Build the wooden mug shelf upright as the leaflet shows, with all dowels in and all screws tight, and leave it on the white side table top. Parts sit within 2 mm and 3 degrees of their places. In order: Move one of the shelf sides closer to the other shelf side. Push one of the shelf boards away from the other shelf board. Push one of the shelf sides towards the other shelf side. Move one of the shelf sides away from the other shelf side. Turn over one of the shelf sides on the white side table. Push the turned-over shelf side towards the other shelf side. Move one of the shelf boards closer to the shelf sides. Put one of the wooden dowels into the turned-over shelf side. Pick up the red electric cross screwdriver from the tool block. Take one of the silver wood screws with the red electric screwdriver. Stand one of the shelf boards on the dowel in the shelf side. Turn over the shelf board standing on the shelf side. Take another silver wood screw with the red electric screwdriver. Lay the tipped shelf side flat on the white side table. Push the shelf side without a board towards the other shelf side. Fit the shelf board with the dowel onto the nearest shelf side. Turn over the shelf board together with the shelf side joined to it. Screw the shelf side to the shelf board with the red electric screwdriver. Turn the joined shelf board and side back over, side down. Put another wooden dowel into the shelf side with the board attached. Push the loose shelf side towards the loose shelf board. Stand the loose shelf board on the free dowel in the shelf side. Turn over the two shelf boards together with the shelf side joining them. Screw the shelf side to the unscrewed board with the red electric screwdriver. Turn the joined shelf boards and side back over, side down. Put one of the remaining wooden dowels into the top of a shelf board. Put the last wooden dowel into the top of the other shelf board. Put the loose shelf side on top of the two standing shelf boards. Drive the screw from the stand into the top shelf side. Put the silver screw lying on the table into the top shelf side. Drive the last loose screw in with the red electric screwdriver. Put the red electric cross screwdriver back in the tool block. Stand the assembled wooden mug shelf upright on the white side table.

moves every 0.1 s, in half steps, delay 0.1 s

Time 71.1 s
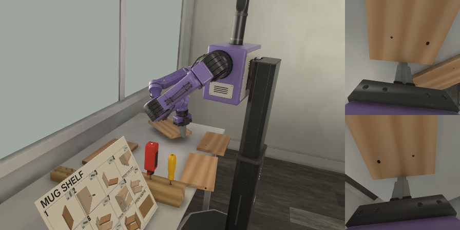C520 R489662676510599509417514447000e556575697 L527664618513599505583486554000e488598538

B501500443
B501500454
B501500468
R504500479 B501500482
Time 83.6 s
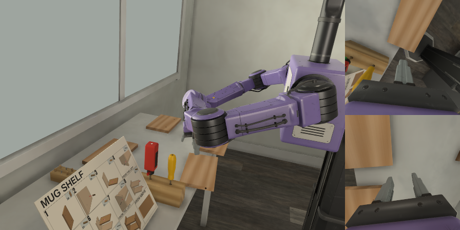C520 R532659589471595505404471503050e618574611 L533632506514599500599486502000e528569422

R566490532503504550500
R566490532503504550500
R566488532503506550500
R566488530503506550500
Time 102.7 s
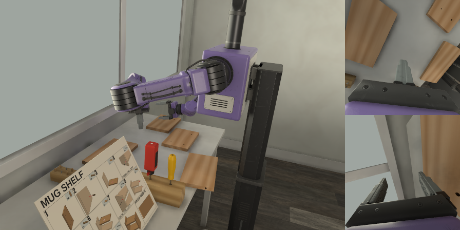C520 R487647675410525535523597491084e594573667 L471631562514599500599486500000e465569478

hold
L500500500
hold
hold
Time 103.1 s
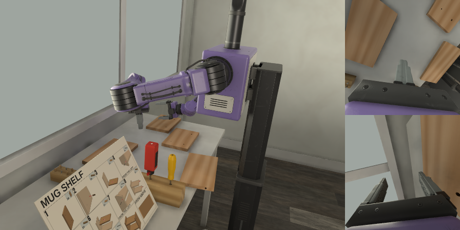C520 R487648674410525535523597491084e593573667 L471632562514599500599486500000e465569478

hold
hold
R496496501486508503460 L489502493500502500500 B500500500
R493494505472516506460 L481504488501504502500
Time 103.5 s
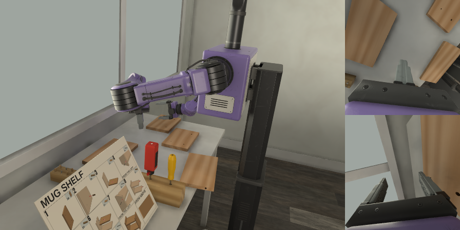C520 R487648674410525535523597492084e593573667 L471632562514599500599486500000e465569478

R491492505462522506460 L474506482501506502500
R489492504458526507460 L471508479501506502500
R489492504456526508461 L469508480501506502500
R489492504456526508500 L470510482501506502500
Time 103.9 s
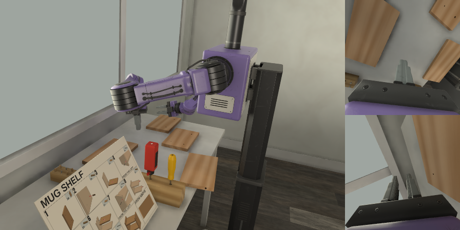C520 R486647675412528539518594473009e593572667 L468632559513599500599487497000e465568476

R489494504458528507500 L470510482500506504500
R491496505457528505500 L469510480
R491498504459530505500 L469508480500506504500
R493500503458530503500 L469508480501506502500
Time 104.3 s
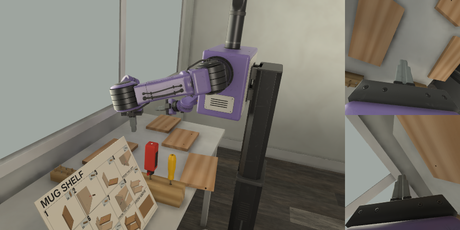C520 R484646676417535544508586449000e592572667 L463634556512599500599488494000e465567474

R492504501460532502500e493510498 L469508480501506502500
R492504501460532502500 L469508480501506502500
R494508500461534500500 L470510482501506502500
R496506500461534500500 L471510481501506502500
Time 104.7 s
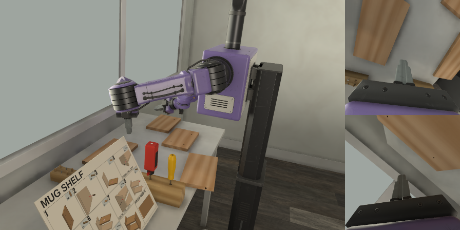C520 R483646676425544549496572430000e590573667 L458635553511599500599489491000e465567471

R496508500463536497500 L471510481501506502500
R497510497463536497500 L469508480501506504500
R497510497463536497500 L469508480501506504500
R497512497464536496500 L469510480500506504500
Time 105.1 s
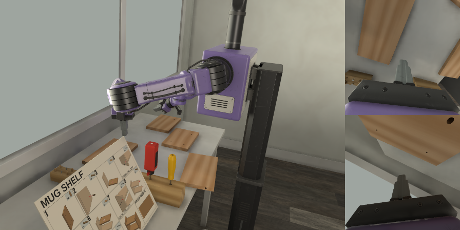C520 R482647676435555552482556419000e588575667 L453637550510600500599491487000e465566470

R497512497464536496500e481516494 L469510480499506503500
R496512495464536494500e478518493 L470510482499506503500
R498512494464536494500 L469508480501506502500
R497512493464536494500 L470508482501506502500
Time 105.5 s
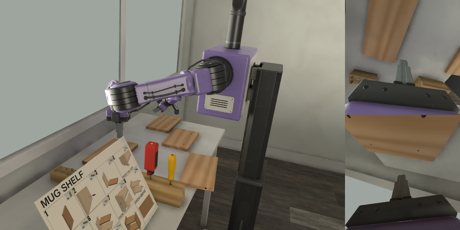C520 R481649676447567552466539415000e584577666 L448638547508600499598492484000e466566468

R496512491464538494500 L469508480501506502500
R493512488464538494500 L470508482501506504500
R490510485464538496500e465506498 L471510481501506504500
R487508482464536496500 L471510481501506504500
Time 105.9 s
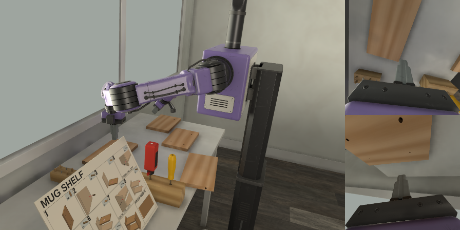C520 R481651675459578547449523417000e580579666 L443640544507600499598493481000e466565467

R483506478465538498500 L471510479501506502500
R479504474465538498500 L469510480499506503500
R472502466467538502500 L469510480499506503500
R465498458467538504500 L469510480499506503500
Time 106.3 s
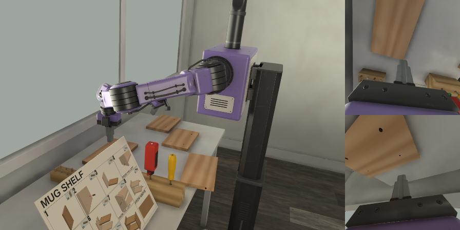C520 R478652672469587538432508427000e574581665 L438641541505600500597495477000e466565466

R451492444469538508500e454530479 L470510482501506502500
R437486430470538511500e447534473 L470510482501506502500
R423478414477536517500e438536466 L470510482501506504500
R410472403482534520500e429534458 L471512481
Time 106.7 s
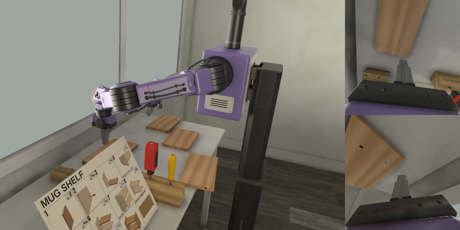C520 R471652664473592528418494443000e567585662 L433643538504600499596496474000e466565465

R409470393486534520500e420532451 L471514481501506502500
R413470388487538516500e415528444 L471516481501506502500
R426476389485542510500e414522443 L471516481501506502500
R443482393482544503500e418516441 L472516483501506504500
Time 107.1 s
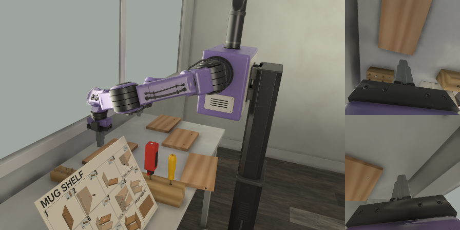C520 R457647647469592525410481461000e555590655 L428645535503600500596497471000e466566465

R461490403480544497500 L472514483
R475494411478544491500 L472514483499504503500
R487500421476542488500 L478520487499504503500
R496504427475542484500 L486526490
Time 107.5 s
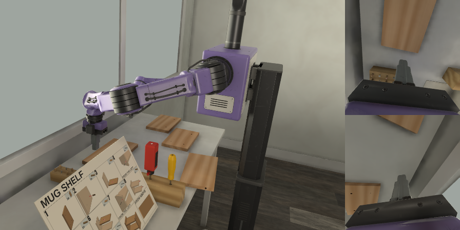C520 R449645631475594522403478486000e542592646 L424648532501600500595499468000e467567465

R500508432474540482500 L492532495e506522504
R502510433476540481500 L492532495501502502500
R505516434476540481500 L492534497
R505526434476540481500e472514449 L492534497
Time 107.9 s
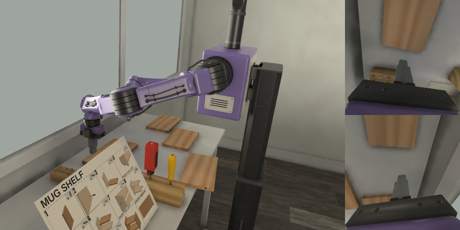C520 R449646620489599513402487512000e535592639 L422652531501600500594499467000e467569466

R503556445479534484500e483522444 L492532497
R503582458485524489500e488526447 L494530496500502500500
R502572476492514495500e495518463 L497522497
hold
